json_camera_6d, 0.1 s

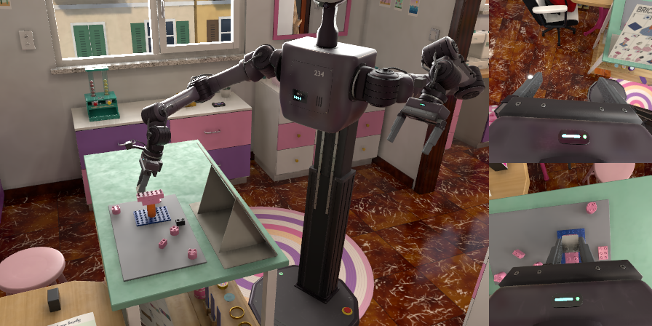R -377 85 1623, -37 88 31, -33 -43 84, 31. L 449 -54 1219, -46 89 5, -50 -31 81, 110. Base. Camera 961, 2 -89 -45
{"right": {"position": [-0.377, 0.085, 1.623], "rotation": [-0.867, -0.206, -0.453, -0.334, -0.433, 0.837], "gripper": 0.031}, "left": {"position": [0.449, -0.054, 1.219], "rotation": [-0.735, -0.345, -0.584, -0.499, -0.306, 0.810], "gripper": 0.110}, "base": [0.000, 0.000, 0.000]}

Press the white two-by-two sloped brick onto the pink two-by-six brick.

{"right": {"position": [-0.377, 0.089, 1.625], "rotation": [-0.870, -0.201, -0.451, -0.335, -0.429, 0.839], "gripper": 0.020}, "left": {"position": [0.448, -0.053, 1.221], "rotation": [-0.740, -0.342, -0.579, -0.494, -0.306, 0.813], "gripper": 0.110}, "base": [0.000, 0.000, 0.000]}
